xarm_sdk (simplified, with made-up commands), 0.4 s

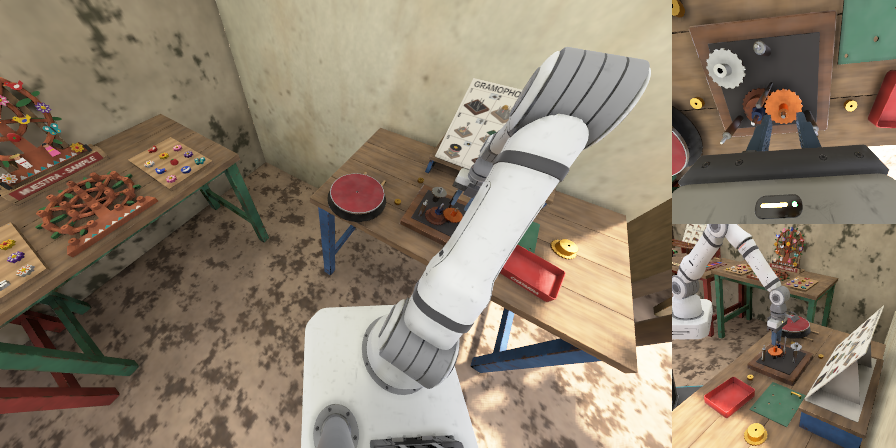R 498 -310 138, 0 0 -100, -60 -80 0, 34. Base. Camera -3 147 740, 58 -2 -81, -4 -100 0
arm.set_servo_cartesian([497.8, -310.0, 137.7, -179.8, 0.1, -36.8])
arm.set_gripper_position(265)
base.move(0.0, 0.0, 0.0)

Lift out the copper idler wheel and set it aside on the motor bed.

arm.set_servo_cartesian([497.4, -309.9, 127.6, -179.9, 0.1, -36.9])
base.move(0.2, 0.0, 0.0)
